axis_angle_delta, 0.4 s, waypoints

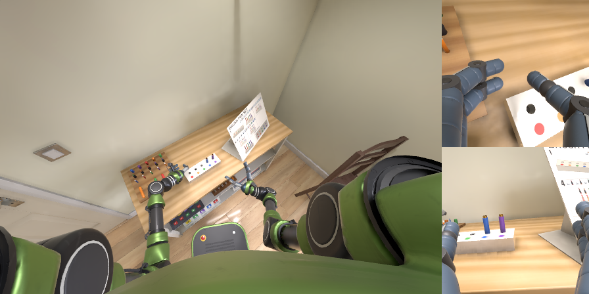R 444 -162 107, 85 45 26, 47 -88 0, 126, tips 0 -75 146, 12 74 147, -12 74 147. L 527 177 105, 78 -8 -62, 3 -99 16, 26, tips 0 22 145, 12 -21 146, -12 -21 147. Base. Camera 101 -11 940, 54 -8 -84, -15 -99 0

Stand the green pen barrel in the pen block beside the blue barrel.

right position: 0.0 0.0 0.0; thumb: 0.0 0.0 0.0; index: 0.0 0.0 0.0; middle: 0.0 0.0 0.0
left position: -1.8 8.7 -1.1; rotation: -0.08 0.92 0.37 31.8; gripper: 2.6; thumb: 0.0 0.0 0.0; index: 0.0 0.0 0.0; middle: 0.0 0.0 0.0
base: 0.0 0.0 0.0
